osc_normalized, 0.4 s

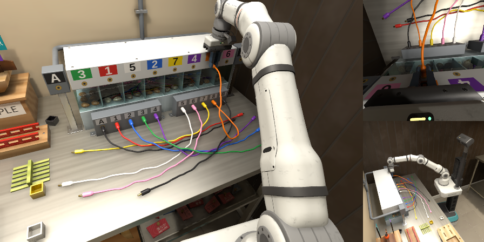R 761 -138 223, 5 1 -100, -16 99 0, 13. Base. Camera -1 259 615, 71 -25 -65, -28 -96 7

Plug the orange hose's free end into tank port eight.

[0.054, 0.007, -0.002, 0.000, 0.000, 0.000, 1.00, 0.000, 0.000, 0.000]
